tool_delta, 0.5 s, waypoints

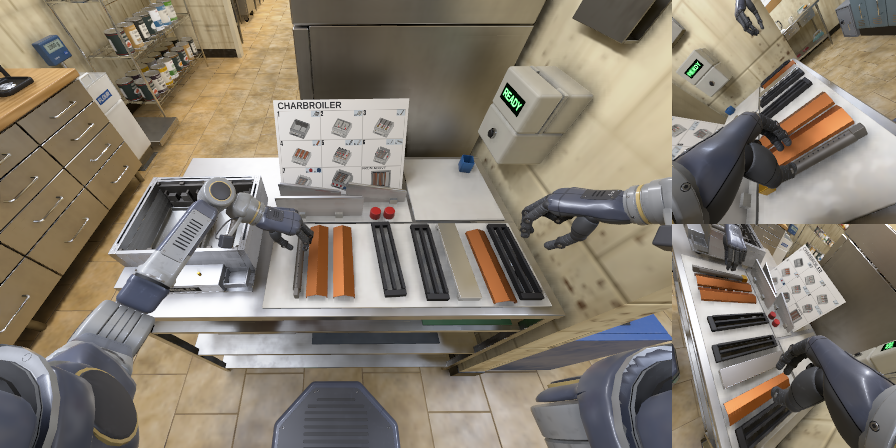R 401 411 287, 0 100 0, -64 0 77, 26, tips 15 27 125, 24 68 126, 6 67 126, -10 40 66, -21 39 60. L -105 577 375, 22 98 0, -98 22 -1, 26, tips 15 -27 124, 24 -67 125, 6 -67 125, -10 -40 66, -22 -39 59. Base. Head 0 52. Camera 648, 0 79 61, 100 0 0

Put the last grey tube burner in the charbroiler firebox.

R500500500500500500501t500499499i500499500r500500500l500500500 L499511544499500501501t500500500i500501500m500501500r500500499l500500499 B500500500
